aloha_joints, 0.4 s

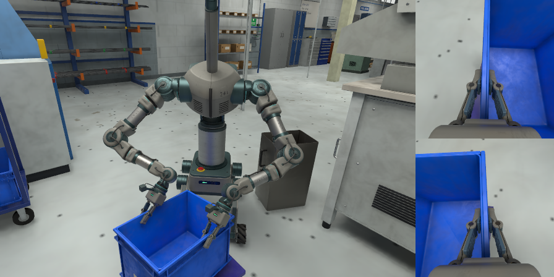R joints 65 44 -87 109 -1 -91 -62, 519 -265 382, 57 -43 -70, -63 -78 -3, 12. L joints 70 28 -78 89 17 -38 -140, 628 15 389, 59 -43 -69, -62 -78 -4, 12. Torso joints 48. Base. Camera 1339 69 1135, -91 -6 -40, -8 100 2
[1.216, 0.486, -1.366, 1.555, 0.289, -0.659, -2.440, 0.12, 1.142, 0.761, -1.515, 1.908, -0.019, -1.593, -1.078, 0.12, 0.048, 0.000, 0.000, 0.000]

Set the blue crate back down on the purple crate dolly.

[1.190, 0.450, -1.380, 1.460, 0.277, -0.590, -2.449, 0.00, 1.114, 0.731, -1.533, 1.821, -0.042, -1.529, -1.048, 0.01, 0.049, 0.000, 0.000, 0.000]
